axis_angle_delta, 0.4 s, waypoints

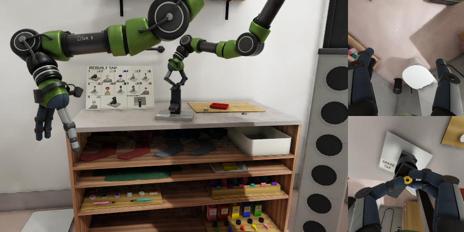R 632 -195 171, -1 0 -100, -55 -84 1, 8, tips 0 -12 127, 12 14 129, -12 13 130. L 442 593 129, 0 0 -100, -100 0 0, 126, tips 0 75 145, 12 -74 147, -12 -74 147. Base. Camera -142 906 344, 56 -79 -24, -81 -58 1

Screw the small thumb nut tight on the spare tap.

right position: 0.1 0.0 -0.1; rotation: 0.00 -0.02 -1.00 39.8; gripper: 0.0; thumb: 0.0 0.4 -0.2; index: 0.0 -0.6 -0.3; middle: 0.0 -0.6 -0.3
left position: 0.0 0.0 0.0
base: 0.0 0.0 0.0
